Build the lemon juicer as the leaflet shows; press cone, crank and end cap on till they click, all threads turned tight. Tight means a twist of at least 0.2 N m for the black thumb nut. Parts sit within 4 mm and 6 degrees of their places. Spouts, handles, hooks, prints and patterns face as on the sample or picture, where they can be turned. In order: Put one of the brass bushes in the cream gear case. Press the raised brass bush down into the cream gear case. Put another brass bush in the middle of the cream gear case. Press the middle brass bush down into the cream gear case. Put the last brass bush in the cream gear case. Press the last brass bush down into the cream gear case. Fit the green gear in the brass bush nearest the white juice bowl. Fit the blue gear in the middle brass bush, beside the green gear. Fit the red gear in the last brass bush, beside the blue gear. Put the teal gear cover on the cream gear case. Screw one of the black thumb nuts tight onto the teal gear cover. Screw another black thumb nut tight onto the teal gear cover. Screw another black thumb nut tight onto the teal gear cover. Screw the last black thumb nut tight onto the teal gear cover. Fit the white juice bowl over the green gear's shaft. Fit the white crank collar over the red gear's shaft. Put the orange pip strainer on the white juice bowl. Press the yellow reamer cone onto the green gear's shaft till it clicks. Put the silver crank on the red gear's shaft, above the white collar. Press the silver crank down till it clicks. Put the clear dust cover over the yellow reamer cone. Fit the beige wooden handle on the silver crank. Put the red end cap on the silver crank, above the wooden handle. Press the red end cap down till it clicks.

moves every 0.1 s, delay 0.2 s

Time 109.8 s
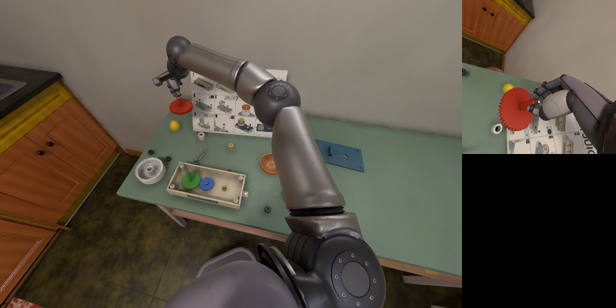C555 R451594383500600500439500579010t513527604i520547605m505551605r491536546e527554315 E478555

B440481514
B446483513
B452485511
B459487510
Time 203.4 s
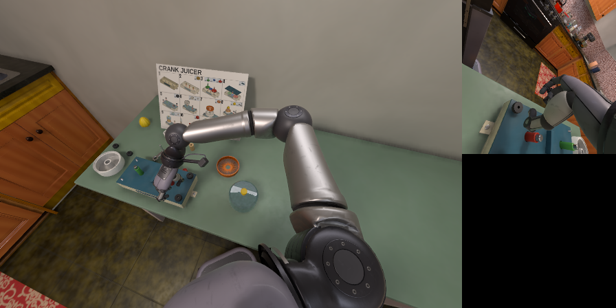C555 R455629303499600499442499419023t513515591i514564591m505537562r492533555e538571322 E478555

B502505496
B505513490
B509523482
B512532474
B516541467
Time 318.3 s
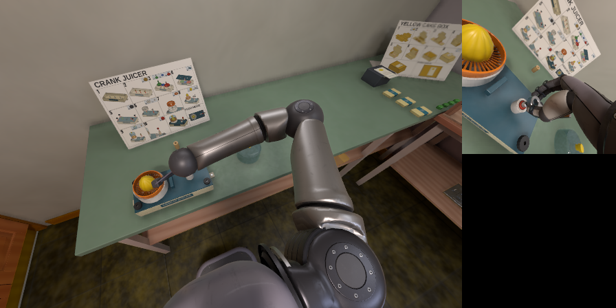C555 R462628324500600501461499592017t513525604i520553605m505555605r492536547e543567321 E478555

hold
R499501499501501499500
R499503498502501498500
R499505498502501497500
R498505497503501497500
R499505498
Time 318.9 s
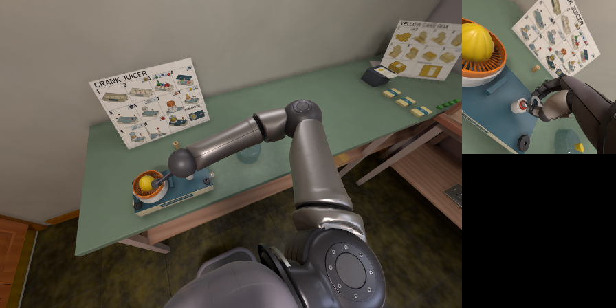C555 R462628324501600502462499593017t513525604i520554605m505555605r492536547e541567321 E478555

R499505498502501498500
R499506499
R499506499
R499506499
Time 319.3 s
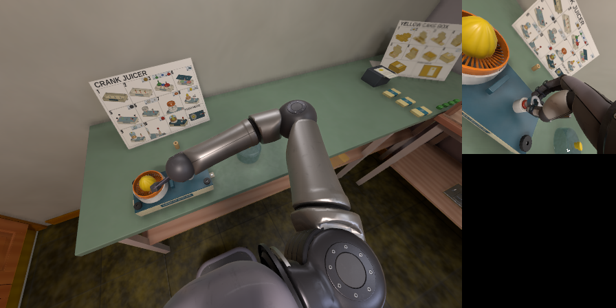C555 R461630324504600504463498593017t513525604i520554605m505555605r492536547e539567322 E478555

R500505499
R500505498
R500505499
hold
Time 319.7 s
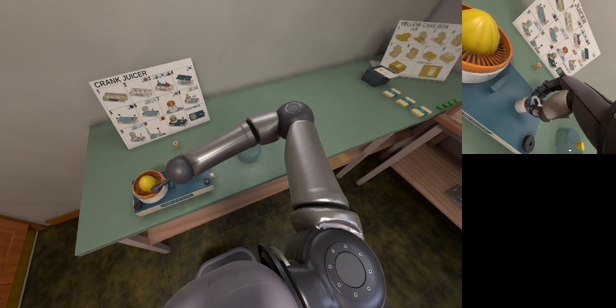C555 R461633324505600504463498593017t513525604i520554605m505555605r492536547e538568322 E478555

R499501499
hold
hold
Rt501513496i499494498m499493497
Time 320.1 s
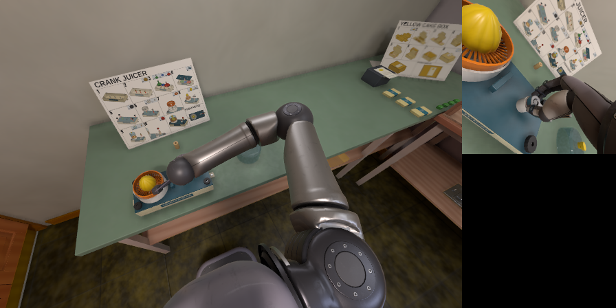C555 R461634324505600505463497593017t513525604i520554605m505555605r492536547e538569322 E478555

Rt500499500i500499500m500499500
Rt500499500i500501500m500501500
Rt500498500i500503500m501503500
Rt500498500i500504500m500504500
Rt500497500i500504500m500504500
hold
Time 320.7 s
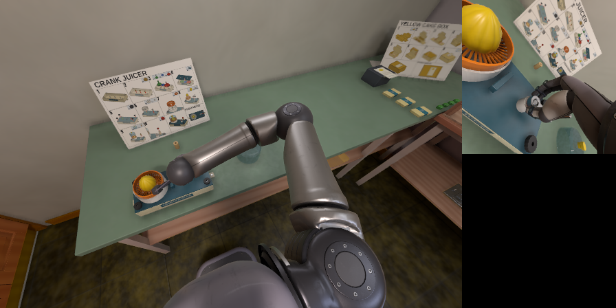C555 R461634324505600504463498593022t513523604i520556605m505558605r492536547e538569322 E478555

Rt500498500m500499500r500499503
Rm500499500r500498505
Rr500498506
Rr500499505
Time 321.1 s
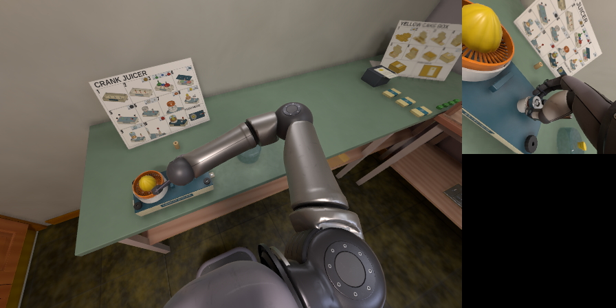C555 R461634323505600504463498593028t512520604i520559605m505560605r492535549e538569322 E478555

hold
R500497499499500501500r500500502
R500494500498500502500
R501491500497500503500
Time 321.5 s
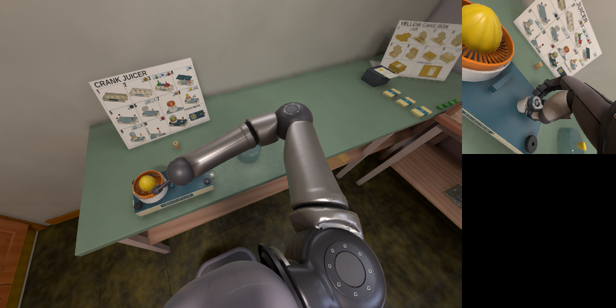C555 R461634324505600504463498593028t512520604i520559605m505560605r492534554e538569322 E478555

R501490501497500503500
R501491500498500503500
hold
hold
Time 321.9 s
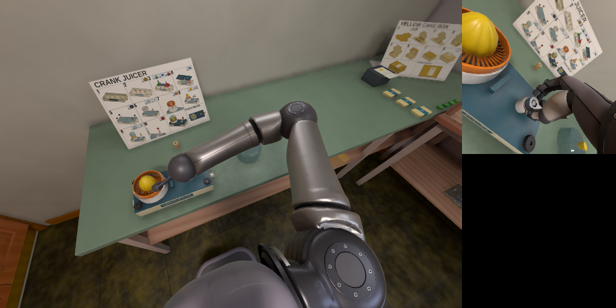C555 R462631324501600501463499593028t512520604i520559605m505560605r492533555e541568322 E478555

hold
hold
Rt500504500i500495500m500495500
hold
R500500500t500504500i500495500m500495500
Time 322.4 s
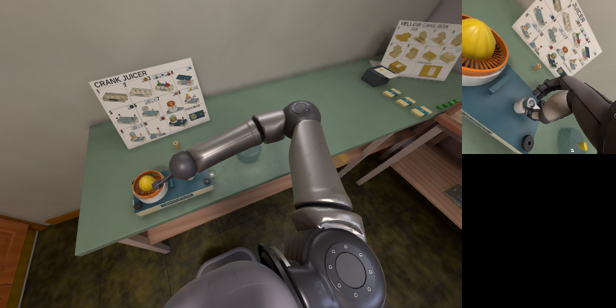C555 R462630324500600501463499593027t512520604i520559605m505560605r492533555e542567321 E478555

Rt500504500i500494500m500495500
Ri500495500m500495500
R499500499t500503500i500494500m500494500
Rt500504500i500495500m500495500
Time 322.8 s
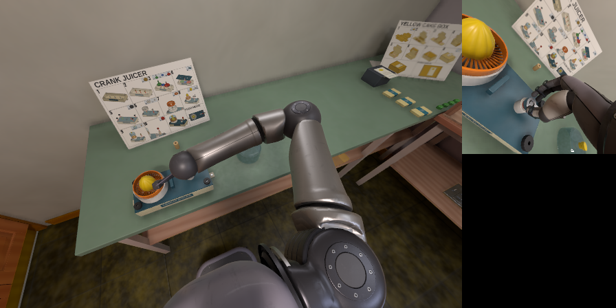C555 R462630324500600501463499593015t513525604i520552606m505553606r492533555e542567321 E478555

Rt500504500
Rt500504500
Rt500502499i500498499m500498499
Rt501510497i499495498m500494498r500500499
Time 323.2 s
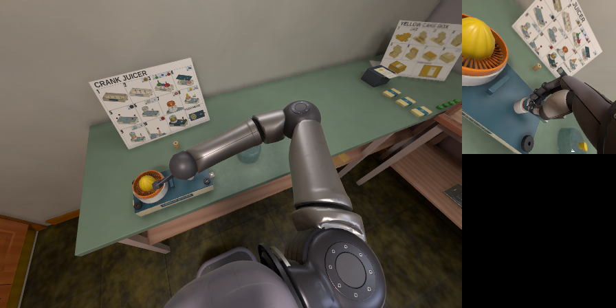C555 R462630324500600501463499593006t513529604i520547606m505547606r492533555e542567322 E478555

Rt500503499i500499499m500498499r500500501
Rt501510497i499496499m499495498r500501499
Rt502517493i498492497m499493496r500500497
R500500499t502518491i498491496m499492495r500500497
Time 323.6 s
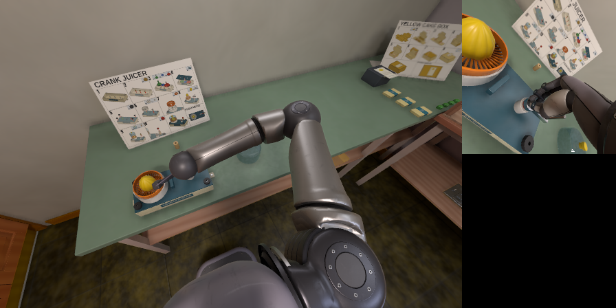C555 R462630324500600501463499593000t513535603i520544604m505544604r492534555e541567322 E478555

Rt499495503i501503501m501505502r500500502
R500501499t500493503m501505503
R499501499
R499501499
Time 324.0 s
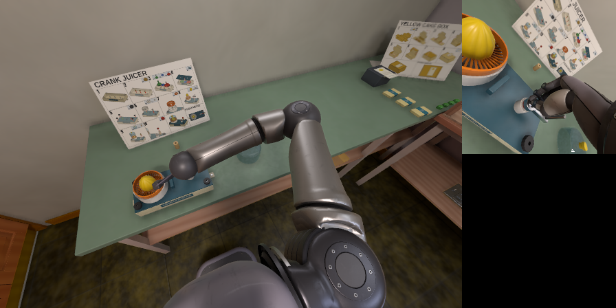C555 R462631324500600501463499593000t513537603i520545605m504544604r492534554e542568321 E478555

hold
R500503499t500498500i500502500e500506500
R500506499t500497500m500501499
R500509499t500497501
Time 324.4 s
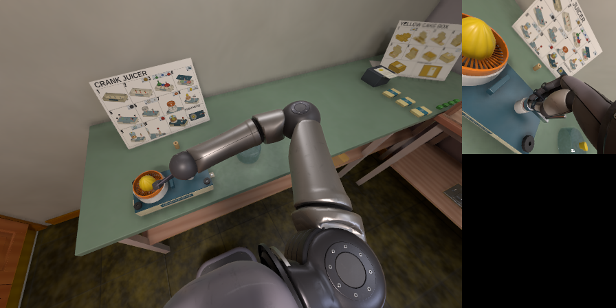C555 R462631324500600501463499593000t513534604i520545605m505546606r492534556e541568322 E478555

R500511500
R501513500499500499500t500498500
R501516500t501506498i499496499m500496499r500500498
R501517500t501514494i498493497m499492496
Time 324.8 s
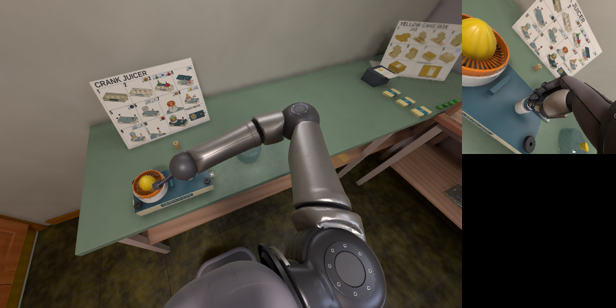C555 R461631324499600501463499593000t513534604i520547605m505547605r492534556e541569322 E478555

R501516500t503521490i498489496m499490495r500500497
hold
Rt503516492i498493497r500500498
Rt503514493i498495498m500495497r500500498
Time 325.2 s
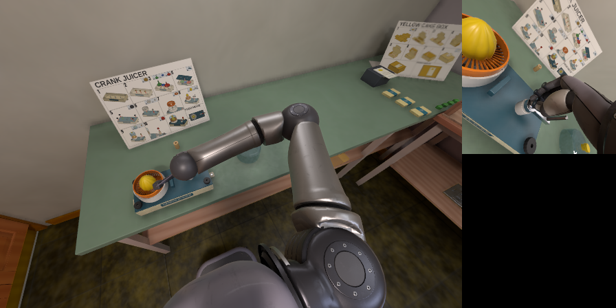C555 R461632325498600502463498593000t512539602i519542603m504542603r492534553e541569322 E478555

Rt500493503i501506503m501505503r500500503
hold
Ri502507504
Rt500494502
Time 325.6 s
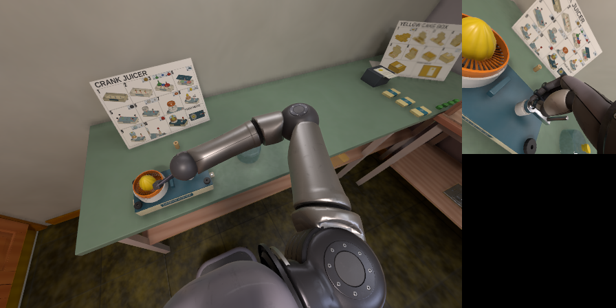C555 R461632325498600502463498593000t512538602i519543603m504543603r492534553e541569322 E478555

R498501502500500500500t500493502i501507503m501504502
Ri502508503
Rt501493502i502509502m501504501
Rt501493502m500503501
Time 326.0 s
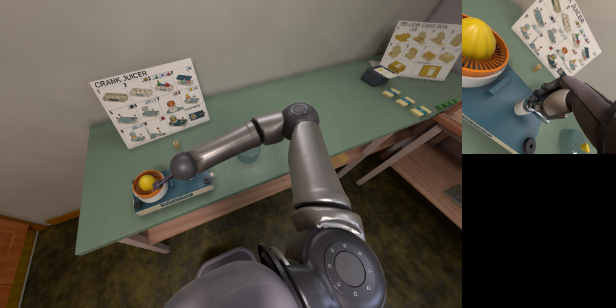C555 R461631325498600502463498593000t512535603i519543605m505545605r492534555e541569322 E478555

Rt501493502i501508501m500503501
Rt501494502i499498500
Ri499495499
Rm500502502
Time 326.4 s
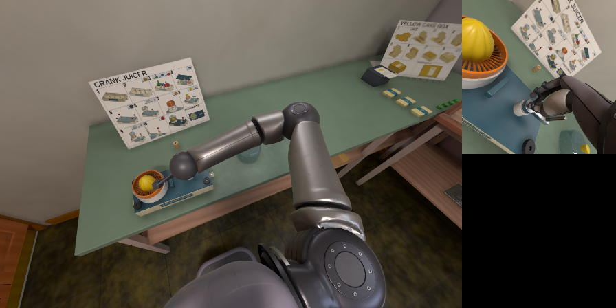C555 R461631325498600502463497593005t512532604i521552607m505547605r492534555e541569322 E478555

Rt501495501
R500502498t501489500i500505499m500508501
R500501498t502478499i500514500m500519500
R500500498t502474499i500516500m499524500
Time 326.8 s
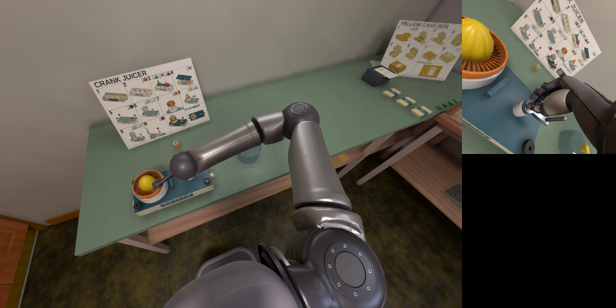C555 R461631325498600502463497593004t512531605i520548605m505547605r492534555e541568322 E478555

R499499498t502474498m500512499
Rt501478499m500501500
R499497498t499500500m500496500
R501491501500501500500t499509501m500497500
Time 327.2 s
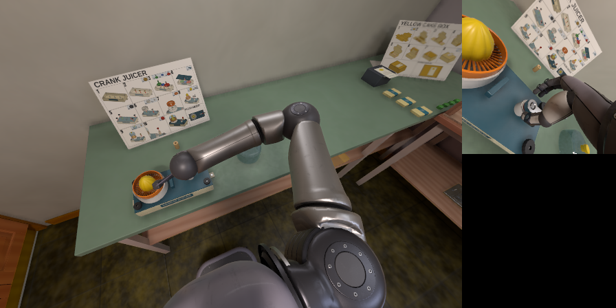C555 R461631325498600502463498593050t515503603i520563605m505566605r492534555e541568322 E478555

R506480503500505500500t498512501
R514468508500509499500
R525460513499514499500e522483496
R535463519499516499500e531486494
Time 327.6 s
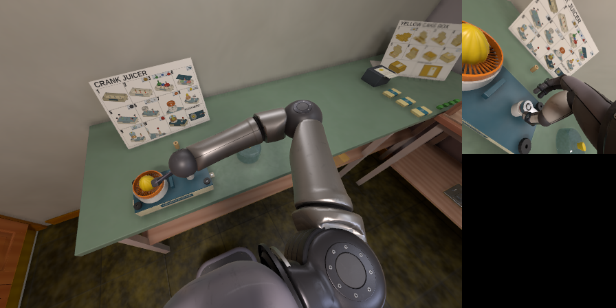C555 R463625326498600502468498595038t513514604i520564605m505564605r492534555e543565321 E478555

R545478525499518500500e539495492
R551495529500518500500
R553508531500518500500
R553515531500518499500
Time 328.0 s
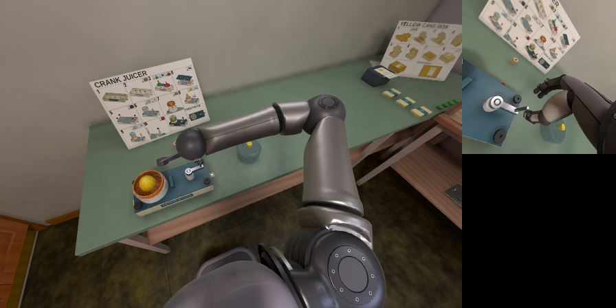C555 R477617334499600501487499599037t512515604i520564605m505564605r492534555e555562319 E478555

R553517530499518499500
R553518530499518499500e532513486
R553518530500518499500
R552519530500518499500
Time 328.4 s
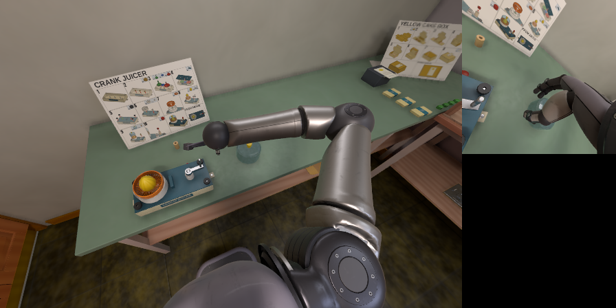C555 R495622345499600500509500600037t512515604i520564605m505564605r492534555e568565314 E478555

R551518529500517500500
R548517527500516500500
R541514523500514500500
R530510517500510499500
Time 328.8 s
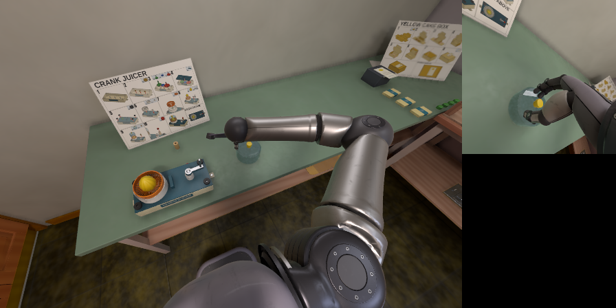C555 R513629356499600500529501596037t512515604i520564605m505564605r492534555e577569309 E478555

R516505509
R506501503500502500500
hold
R499499499
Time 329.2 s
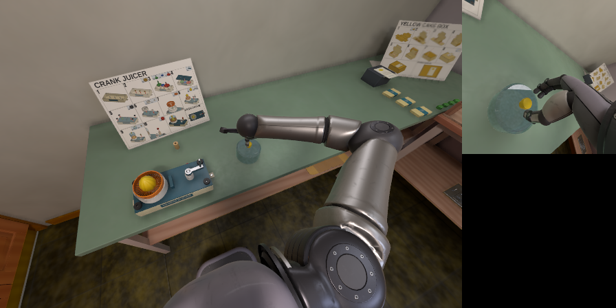C555 R521632360500600499538501593037t512515604i520564605m505564605r492534555e579569307 E478555

hold
R499502499
R498510500500500499500
R498516501
R498517500e497509503
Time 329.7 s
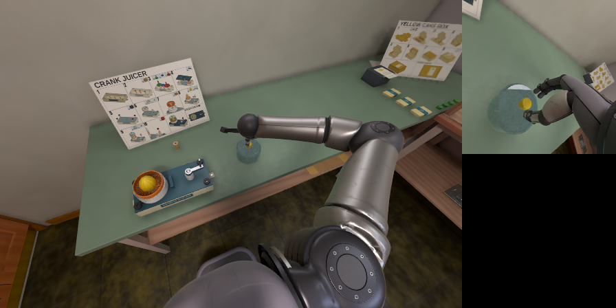C555 R521632360499600499538501593037t512515604i520564605m505564605r492534555e579570308 E478555

R499513500
R500507499501500500500
hold
hold
